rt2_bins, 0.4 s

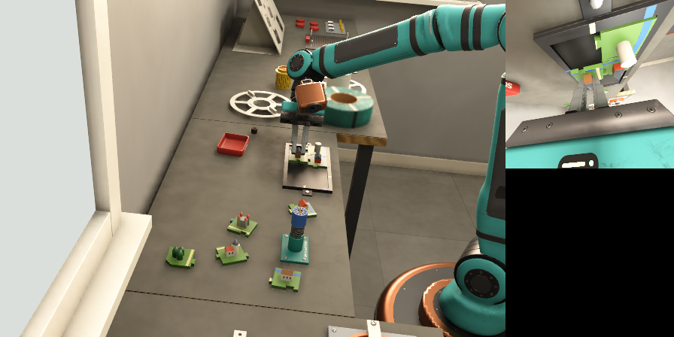R 583 -38 37, -14 66 -74, -98 -21 0, 13. Camera 379 1153 685, 22 -83 -51, -95 -30 7

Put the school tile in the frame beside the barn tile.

0 128 128 123 128 128 128 255
